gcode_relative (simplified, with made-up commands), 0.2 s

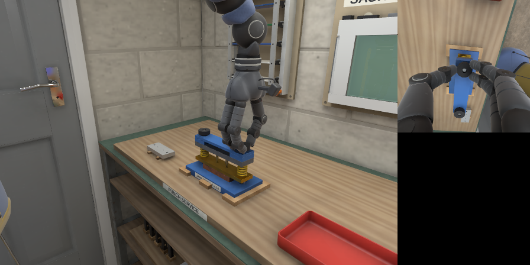R 750 -1 922, -1 0 -100, -93 -37 1, 26, tips 0 -26 176, 15 22 178, -15 23 177. Camera 450 -556 1170, 29 90 -34, 95 -32 -2

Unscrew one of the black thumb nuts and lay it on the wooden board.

G91 G1 X0.1 Y0.5 Z0.1 A0.2 B0.1 C21.4 S10.6
